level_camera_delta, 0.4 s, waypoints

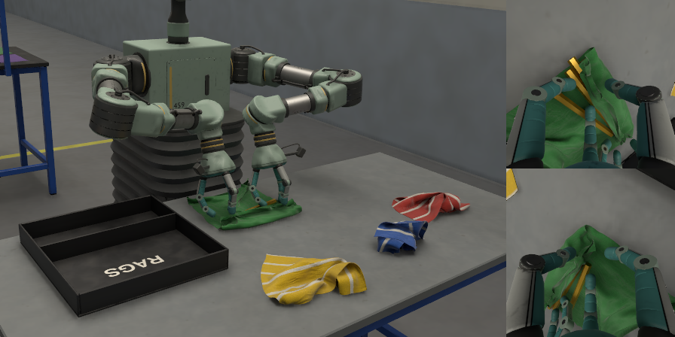R -49 619 1395, 23 93 -30, -55 38 75, 49, tips 0 -33 147, 28 16 146, -28 16 146. L 86 622 1474, 22 93 -30, 56 -37 -75, 50, tips 0 32 146, 28 -17 147, -29 -17 147. Base. Camera 655, 1 34 94, 100 -4 0

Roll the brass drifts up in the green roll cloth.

R500498500500500500501t500501500i500500500m501500500 L502497500500498501496t500497499i496503499m504503499 B500500500
